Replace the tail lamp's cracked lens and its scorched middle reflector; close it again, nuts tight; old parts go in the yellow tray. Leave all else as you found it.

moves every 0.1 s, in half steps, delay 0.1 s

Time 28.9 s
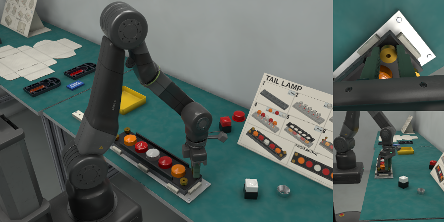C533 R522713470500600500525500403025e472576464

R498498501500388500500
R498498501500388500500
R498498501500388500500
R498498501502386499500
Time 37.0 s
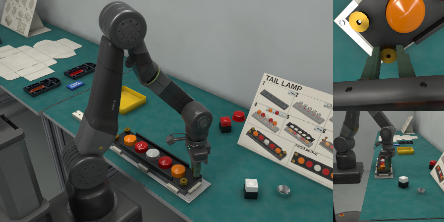C533 R522712470500600500478500597024e472576463

R498496501500500500500
R498498501
hold
R498496501
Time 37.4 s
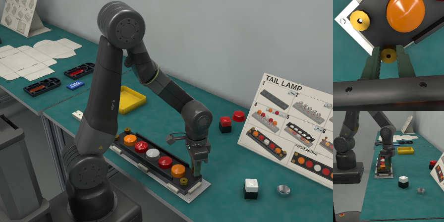C533 R522711470500600500477500597024e471576463

R498480501
R499466498500506500500
R505464495500536500500
R509474489500572500500
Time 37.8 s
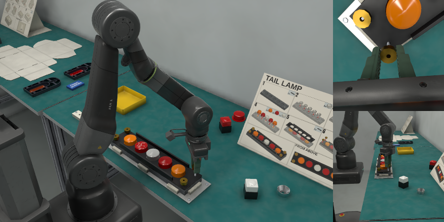C533 R522707470500600500482500598024e468574462

R516482483500596500500
R523488477500606500500
R527492472500610500500
R529496469498610501500
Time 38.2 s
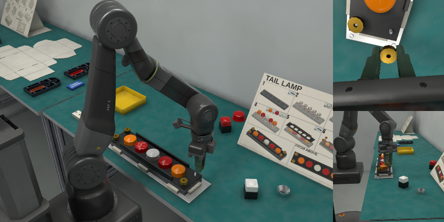C533 R527703466500600501551500586024e467574459

R529500471498610501500
R527506472500610500500
R525512477500610500500
R519516480500610500500
